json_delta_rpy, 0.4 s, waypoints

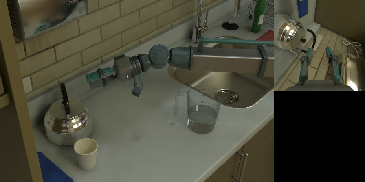R 784 783 223, 48 84 -25, -25 41 88, 42. Base. Camera -45 1420 954, 56 -57 -60, -71 -71 1

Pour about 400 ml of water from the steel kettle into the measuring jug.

{"arm": {"position": {"x": -9.3, "y": -16.7, "z": 16.4}, "rotation": {"roll": -0.1, "pitch": 0.0, "yaw": 0.0}}, "base": {"forward": -0.1, "left": 0.0, "turn_left": 0.0}}
